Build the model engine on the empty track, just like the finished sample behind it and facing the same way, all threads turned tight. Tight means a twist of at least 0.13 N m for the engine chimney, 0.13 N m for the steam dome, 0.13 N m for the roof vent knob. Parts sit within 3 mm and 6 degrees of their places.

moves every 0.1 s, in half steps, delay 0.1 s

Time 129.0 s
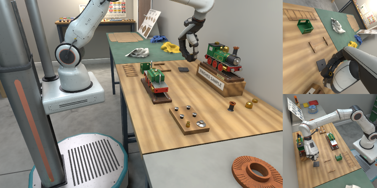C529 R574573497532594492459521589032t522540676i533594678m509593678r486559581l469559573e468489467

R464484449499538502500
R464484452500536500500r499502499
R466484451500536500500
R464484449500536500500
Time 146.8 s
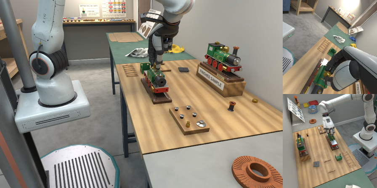C529 R521566440501600500478500598017t522544677i533583678m509582678r486561580l469560572e434478427

R500500503503500500500
R499504502503500500500
R499508502
R500510500501500498500
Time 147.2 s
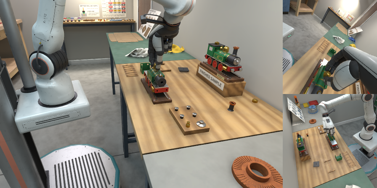C529 R521567440501600502478499598017t522544677i533583678m509582678r486561580l469560572e434478426

R497510500
R497506500
hold
Ri500496499m499494497
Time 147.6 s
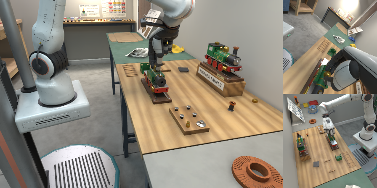C529 R521569440502600502478498598017t521544677i534583678m509582678r486561580l469560572e435479426

hold
R497500500500504500500t501513497i499495499m499493497
R497500500500522500500t501515496
R497500500499544502500m500493497
R496500499499564502500i499495498
R496498499500576500500t502515496
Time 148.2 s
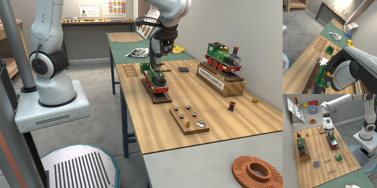C529 R521569440501600501494499600016t521545677i534583678m509582678r486561580l469560572e430477427

R496498499500578500500
R496498499500576500500
R494498498498574499500
R493498499498566499500
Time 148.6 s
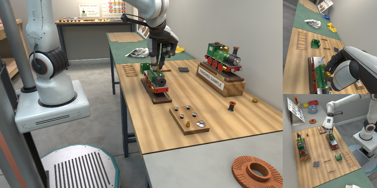C529 R521569440499600501550500587016t521545677i534583678m509582678r486561580l469560572e414474430

R494498501500560497500
R497500500500556497500
R497498500498550499500
R496498502498546499500
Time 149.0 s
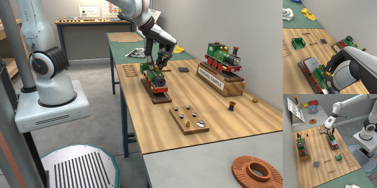C529 R521569440500600501583499556016t521545677i534583678m509583678r486561580l469560572e399474433

R496500502498542499500
R496500502498538499500
R499500502497534500500
R499500502499532502500
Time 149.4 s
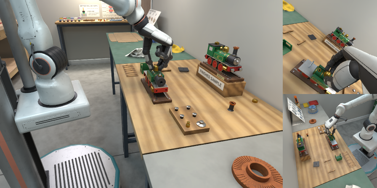C529 R520569440501600501597499526016t521546676i534584678m509583678r486561580l469560572e391475433

R497500503500532500500
R497500503498532499500
R497500503500532500500
R497500503500532500500t503514496i499493498m499491496
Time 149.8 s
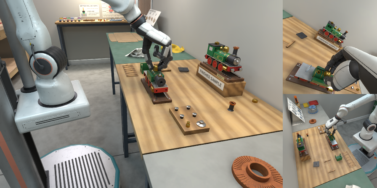C529 R520569440501600500600499499016t521546676i534584678m509583678r486561580l469560572e388476431

R497500503499534502500
R497500503499538502500
R499500502499542502500
R499500502499550502500
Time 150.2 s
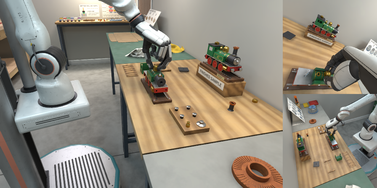C529 R520569440501600500596499472016t521546676i534584678m508583678r486561580l469560572e389475429

R500500503500560500500
R500500503500570500500
R500500503499582502500
R502500504497590503500
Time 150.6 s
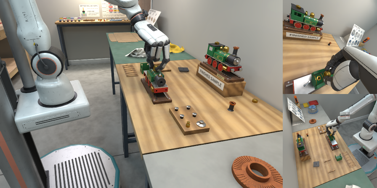C529 R520569440502600501573499431016t522546676i534584678m508583678r486561580l469560572e400474430

R503500503497596503500
R503500503499600502500
R503500503500600503500
R503500503500600503500
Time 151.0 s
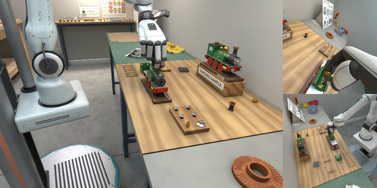C529 R520569440502600500517499401016t522546676i534583678m508583678r486561580l469560572e417474436

R504500501500602503500
R503500500502602501500
R503500500502602501500
R501500498502602501500
